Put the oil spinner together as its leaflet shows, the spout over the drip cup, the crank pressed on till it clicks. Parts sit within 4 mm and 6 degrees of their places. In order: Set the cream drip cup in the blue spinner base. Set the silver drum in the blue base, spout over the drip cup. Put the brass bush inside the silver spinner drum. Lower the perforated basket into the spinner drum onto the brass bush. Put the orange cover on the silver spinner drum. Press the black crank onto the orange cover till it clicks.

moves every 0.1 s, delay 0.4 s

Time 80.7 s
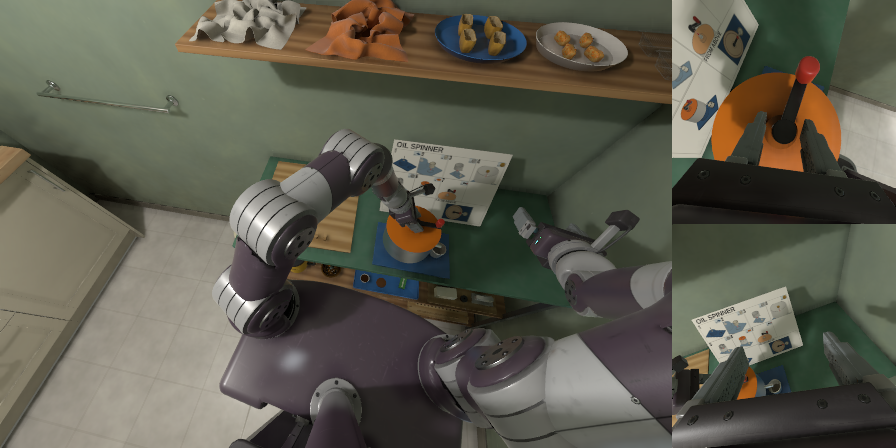C561 R611624319533549581592502461094e559538252 L565684351559581498496500400043e502583322

L480466484
L474469478
L470472475
L470475476
L476481481
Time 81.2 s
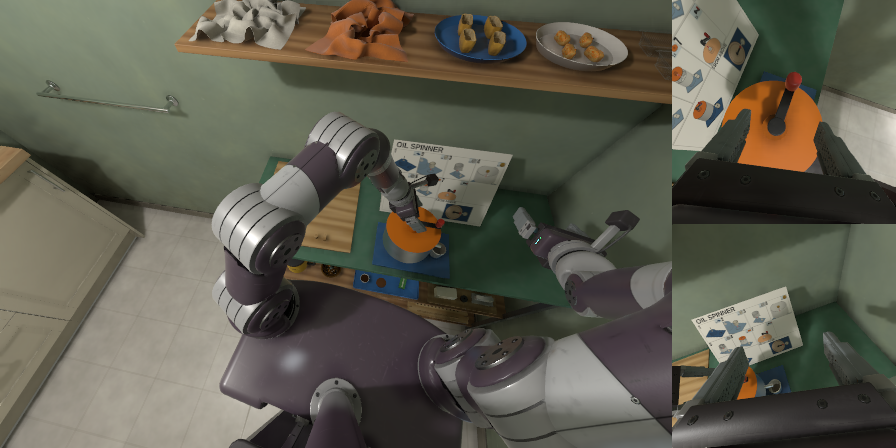C561 R611624319533549581592502461094e559538252 L560668348559581498496501400079e496569317

L483488486
L491494493
hold
hold
hold
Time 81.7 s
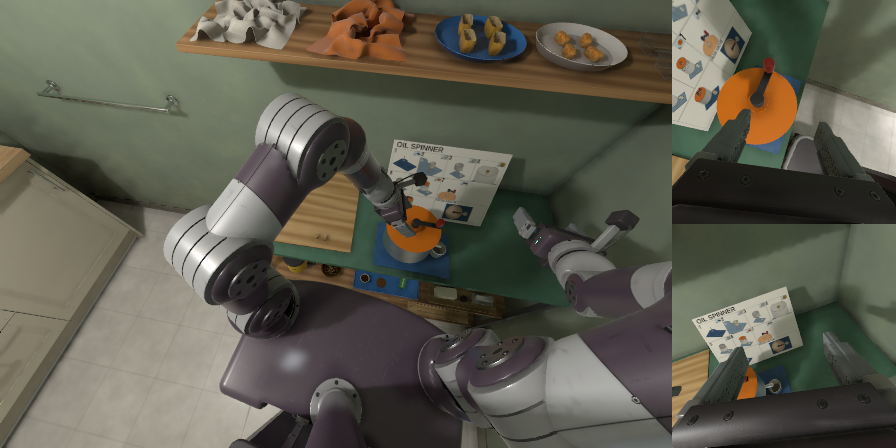C561 R611624319533549581592502461094e559538252 L547656337559581499496501400079e485556306

hold
hold
hold
L499499499
hold
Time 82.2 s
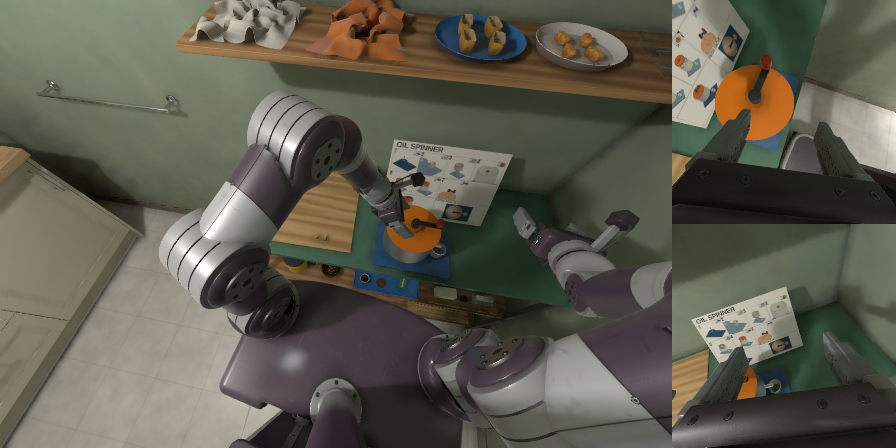C561 R611624319533549581592502461094e559538252 L546656337559581498496500400079e485556306

hold
hold
hold
hold
hold
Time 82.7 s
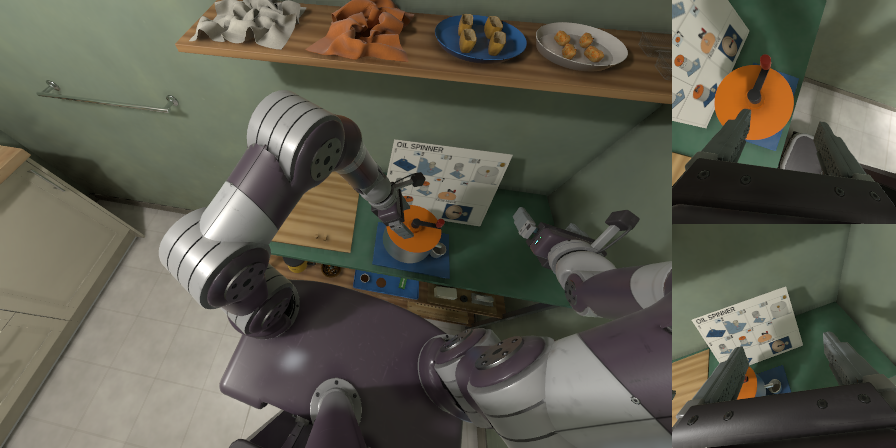C561 R611624319533549581592502461094e559538252 L546656337559581498496500400079e485556306

hold
hold
hold
hold
hold
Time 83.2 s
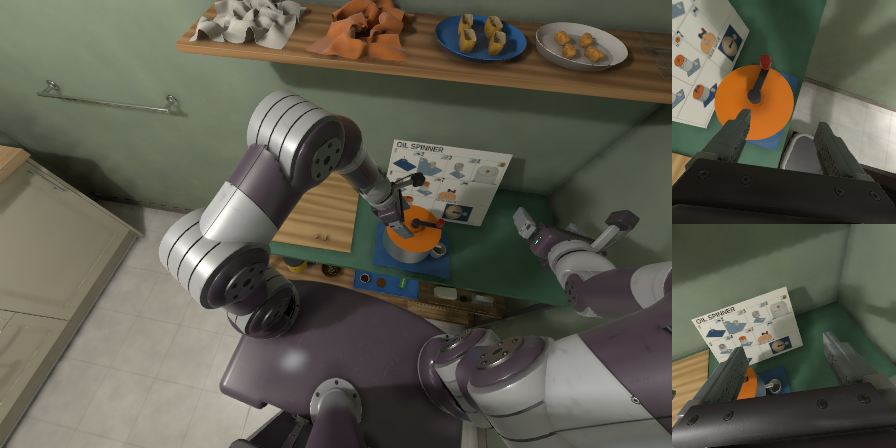C561 R611624319533549581592502461094e559538252 L546656337559581498496500400079e485556306

done
